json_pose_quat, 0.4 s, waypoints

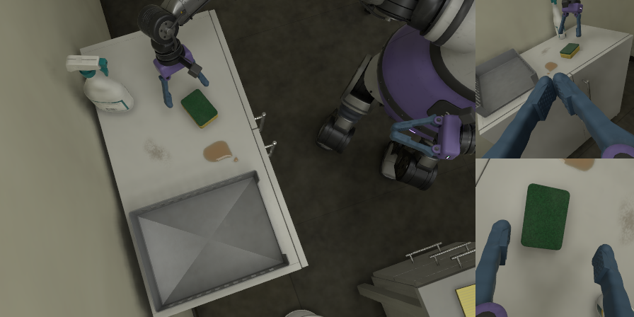R 388 -639 95, 25 33 -91, 87 -50 5, 96. L 312 -139 238, 27 -94 -21, -96 -27 0, 0. Camera 683 -347 1046, -20 -9 -98, -44 90 0
{"right": {"position": [0.388, -0.639, 0.095], "rotation": [0.082, -0.843, -0.495, -0.194], "gripper": 0.096}, "left": {"position": [0.312, -0.139, 0.238], "rotation": [0.380, 0.619, -0.468, 0.503], "gripper": 0.000}}

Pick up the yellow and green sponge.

{"right": {"position": [0.384, -0.623, 0.087], "rotation": [0.093, -0.830, -0.530, -0.146]}}
